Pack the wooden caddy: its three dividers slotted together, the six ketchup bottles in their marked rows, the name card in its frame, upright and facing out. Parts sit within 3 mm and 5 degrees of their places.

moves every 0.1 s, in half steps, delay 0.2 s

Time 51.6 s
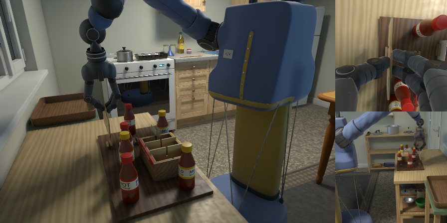C521 R442561445498598521594495534000t500489675i515509677m485509677e463435530

R528426487e542460486
R546456477e525486475
R562486467e515504468
R576508457
R589518452
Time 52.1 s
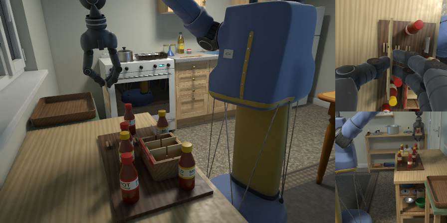C521 R448542442498598521594495534000t500489675i515509677m485509677e473424528

R593524451
R593526451
R589524452500502498500e525512451
R589526452e537502450
R584534455e521518452
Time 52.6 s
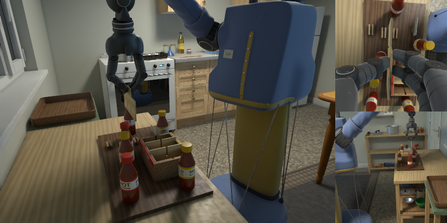C521 R470547429497598522594495534000t500489675i515509677m485509677e478427516

R575546461e501538454
R558556469e491546461
R546560477e486546466
R531546484
R520532491
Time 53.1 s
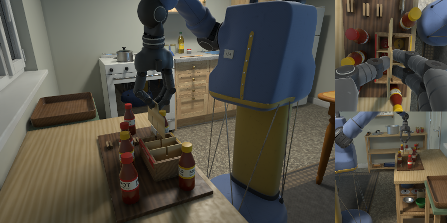C521 R492559417498598522594494533000t500489675i515509677m485509677e486432500

R511516495
hold
hold
hold
hold
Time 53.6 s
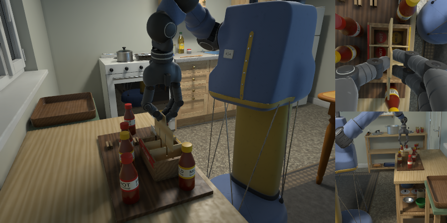C521 R496565415498598522594494533000t500489675i515509677m485509677e485435498

hold
R502502501
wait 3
R504502499
R504506499
R504510501502500500500
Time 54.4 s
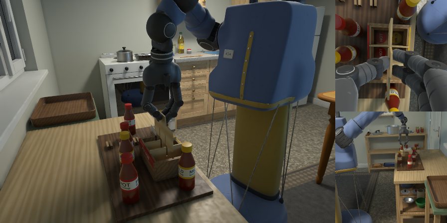C521 R496565416499598521594494533000t500489675i515509677m485509677e485435498

R504510501
R504510499
R502510500500498500500
R502512501
R504512501500500500500
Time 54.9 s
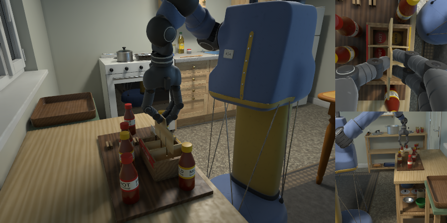C521 R496568416499597522594493534000t500489675i515509677m485509677e485437497

R504510499
R502510500
R502512500
R504512499
R504512499
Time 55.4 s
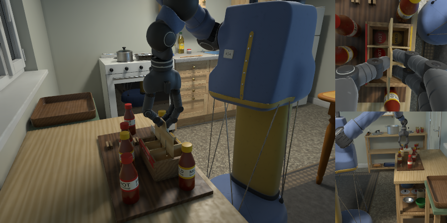C521 R496571416499597522594493534000t500489675i515509677m485509677e484439497

R504512499
R504510501
R502510501
R502510500
R504512499
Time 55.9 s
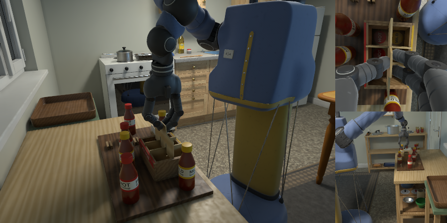C521 R496574416499597522594493534000t500489675i515509677m485509677e483441496

R504512499
R504512499
R502510500
R502510500
hold
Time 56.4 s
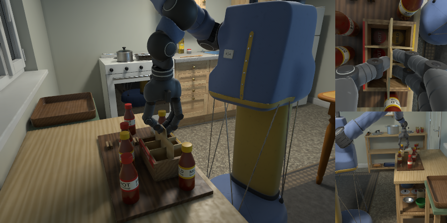C521 R496576416499597522594493534000t500489675i515509677m485509677e482442495

hold
hold
R504508501
R504516499
R504522499
R504524499e490518494
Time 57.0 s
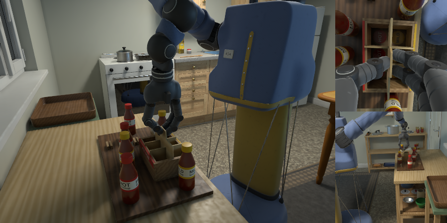C521 R496578416499597522594493534000t500489675i515509677m485509677e482444495

R504522499
R504518499
R502512500
R502508500
hold
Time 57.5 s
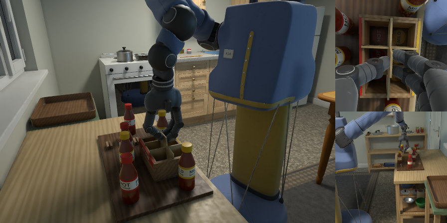C521 R496584416499597522594493534000t500489675i515509677m485509677e481446493

hold
Rt500513494i500490496m500490496
Rt500504498i500497499m500497499
Rt500499500i500501500m500501500
Rt500498500i500502500m500502500
Rt500497500i500503500m500503500
Rt500497500i500504500m500504500
R504502501t500497500
Ri500504500m500504500
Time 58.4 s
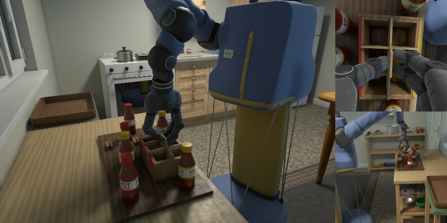C521 R496584415499597522594493534003t500486676i515512678m485512677e481447493

Rt500498500
Rt500498501
hold
hold
R502490500t500491500i500510500m500510500
R502478500500496502500t500489500i500511500m500511500
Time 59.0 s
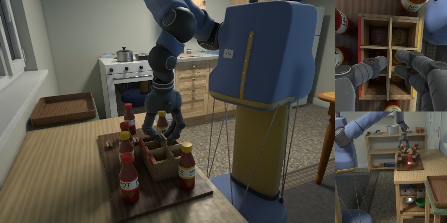C521 R496585416499597522594493534013t500481676i515517678m485517678e481447493

R498472500499490504500
R497470503499484506500
R493474504500476508500
R491482504500470510500
R489486505501466512500
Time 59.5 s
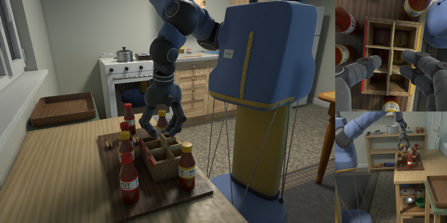C521 R495578416494598521590496542034t500471677i515527678m485527678e485440494

R489488505501466512500e527472502
R489488507501466512500
R489488507501464512500
R489488507501464512500
R489488505499466513500
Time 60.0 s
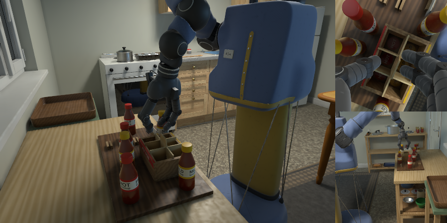C521 R491575417479596518574504567035t500470677i515528678m485528678e493432494

R489490507498466511500e478498520
R489490507500466510500e466506523
R487492507501466512500
R489490507501466512500
R491488506501466512500
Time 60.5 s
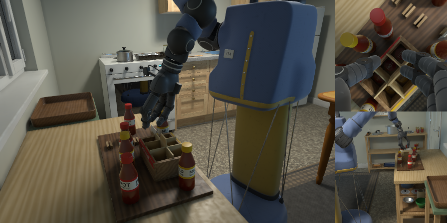C521 R486572419464593507547511587035t500470677i515528678m485528678e494427498

R489490507499466513500
R487490507499466513500
R487490507500466510500
R487488507500466510500
R487490507500466510500
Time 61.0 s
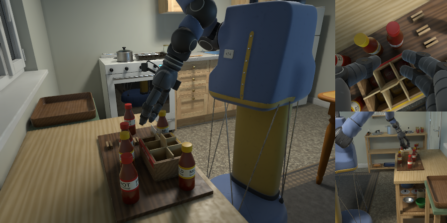C521 R482568421453588492511515598035t500470677i515528678m485528678e497420505

R489492507501466512500e446510542
R489492507500466510500e412532552
R485492508500466510500e405538558
R485492508499466513500e431522554
R490492509499466513500
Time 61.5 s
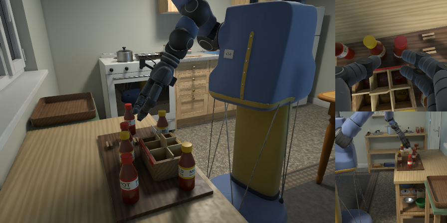C521 R477565422450583475477514596035t500470677i515528678m485528678e484421515

R489490507501466512500
R487490507500466510500
R487492507500464510500e424532578
R485496508498466511500e405552583
R485502508498466511500e413552583
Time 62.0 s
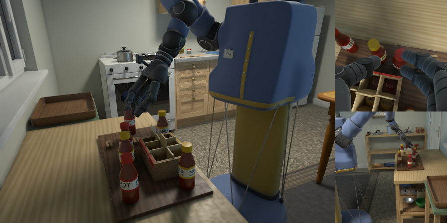C521 R473562424451578460448511585035t500470677i515528678m485528678e478421525

R487506505500464510500e418556586
R489510507500464510500e403580593
R489510507498468511500e408582590
R489510507498472509500
R495508503499480506500
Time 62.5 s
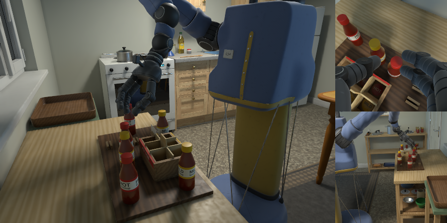C521 R469562425460573445422504562035t500470677i515528678m485528678e458433545

R498504500501488504500
R502502500500494502500
hold
hold
hold
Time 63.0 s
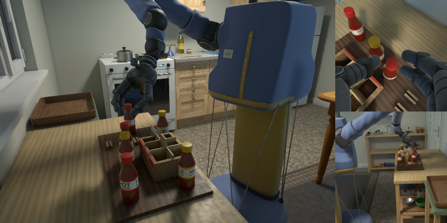C521 R466564426465571438413500549035t500470677i515528678m485528678e450440555

R501508496
R498518490
R495532489500498500500
R493542489
R496542493e462566511
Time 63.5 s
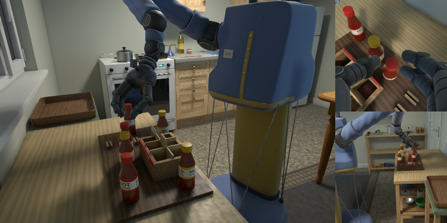C521 R465566425465571438413500549035t500470677i515528678m485528678e449443553

R501536498e457576517
R504524499e465560519
R506512499
R506504499
hold
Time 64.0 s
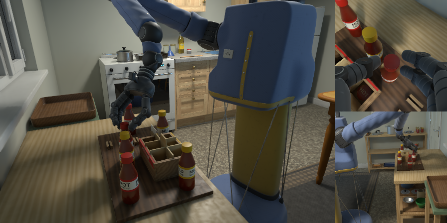C521 R464576424466571438412500548035t500470677i515528678m485528678e443454552

hold
hold
Rt500505500i500496500m500496500
hold
Rt500505500
Rt500505500i500496500m500496500
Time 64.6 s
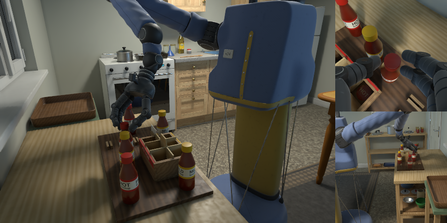C521 R464576424466570438412500548033t500471677i515527678m485527678e443454552

Rt500505500i500496500m500496500
Rt500500501
Rt500499500i500501501m500496501
Rt500504499i500498500m500499500
Rt500510496i500495498m500497498
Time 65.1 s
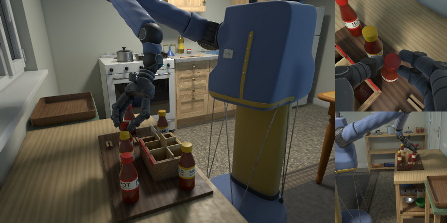C521 R464576424466570438412500548023t500476677i515523678m485521678e443454552

Rt500512495i500492497m500494497
Rt500508497i500494498m500495498
Rt500508497i500493498m500494498
Rt500508498m500493498
hold
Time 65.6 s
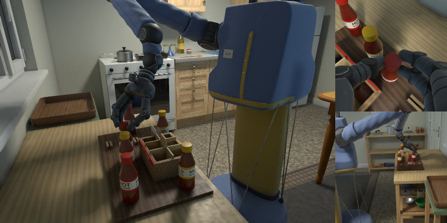C521 R464576424466571438412500548020t500479676i515522678m485521678e443454552

hold
Rt500509497
hold
Rm500493498
Rt500510497i500492498
hold
Rt500510496m500492497
hold
